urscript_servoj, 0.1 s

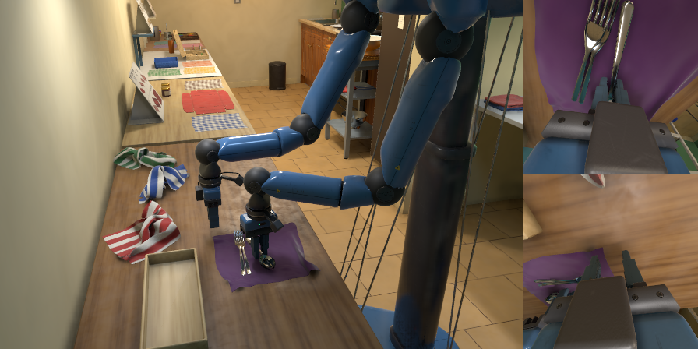R joints -13 24 70 0 -94 14, 565 -100 852, 0 0 -100, -1 -100 0, 42. L joints -23 8 87 0 -95 -57, 453 56 819, 0 0 -100, -98 -18 0, 15. Torso joints 744. Base. Camera 647 1065 1540, -18 -89 -42, -98 21 -2
servoj([-0.2352, 0.4138, 1.2252, -0.0014, -1.6392, 0.2440]) # right
rq_move(142) # right
servoj([-0.4056, 0.1377, 1.5129, 0.0000, -1.6514, -0.9866]) # left
rq_move(214) # left
set_torso([0.744])
set_base([0.000, 0.000, 0.0000])

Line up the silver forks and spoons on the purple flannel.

servoj([-0.2350, 0.4142, 1.2244, -0.0013, -1.6388, 0.2439]) # right
servoj([-0.3995, 0.1547, 1.4899, 0.0000, -1.6457, -1.0280]) # left
set_base([0.000, 0.000, 0.0003])
